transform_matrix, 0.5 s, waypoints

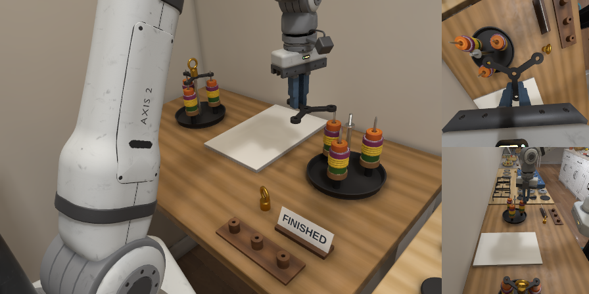R 554 206 1066, -1 0 -100, -99 11 1, 11. Base. Camera 72 -319 1393, 39 76 -52, 85 -52 -11
matrix: -0.111 -0.994 -0.009 0.554 -0.994 0.111 -0.002 0.206 0.003 0.009 -1.000 1.066; gripper: 0.011
base: 0.000 0.000 0.000

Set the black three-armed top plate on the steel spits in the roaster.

matrix: -0.161 -0.987 -0.006 0.636 -0.987 0.161 -0.004 0.153 0.004 0.005 -1.000 1.064; gripper: 0.000
